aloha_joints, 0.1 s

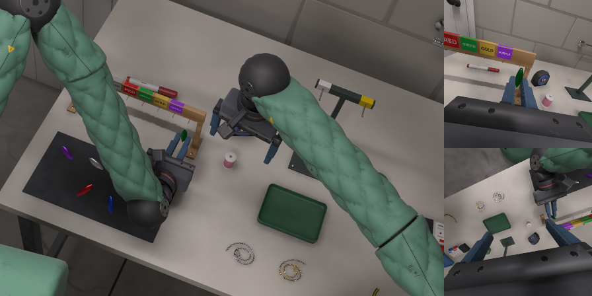R joints 124 47 -96 116 -62 97 -111, 619 -172 308, 0 0 -100, 0 100 0, 110. L joints 128 3 -135 131 -145 96 147, 681 -28 104, 98 13 -16, 13 -99 0, 13. Torso joints 459. Camera -136 -308 1444, 53 12 -84, 45 -88 16
[2.237, 0.061, -2.359, 2.278, -2.524, 1.673, 2.558, 0.11, 2.158, 0.829, -1.672, 2.016, -1.076, 1.700, -1.942, 1.00, 0.459]

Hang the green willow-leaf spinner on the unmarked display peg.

[2.234, 0.066, -2.365, 2.269, -2.533, 1.663, 2.553, 0.08, 2.158, 0.829, -1.672, 2.016, -1.076, 1.701, -1.942, 1.00, 0.459]
